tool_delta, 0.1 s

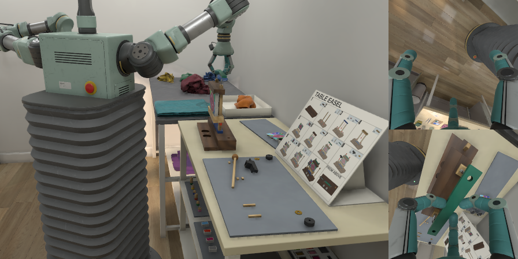R 135 265 1527, 1 100 1, 100 -1 8, 26, tips 0 -23 132, 17 10 132, -17 11 131. L -608 290 1610, 0 100 -1, 94 0 -33, 142, tips 0 82 146, 72 -41 146, -72 -41 146. Base. Camera 571, 1 33 94, 100 -2 0

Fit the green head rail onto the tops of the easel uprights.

R499491513500500500484t500507496i500494498m500494498 L500500500500500500500t500500501i499500500m500500500 B500500500
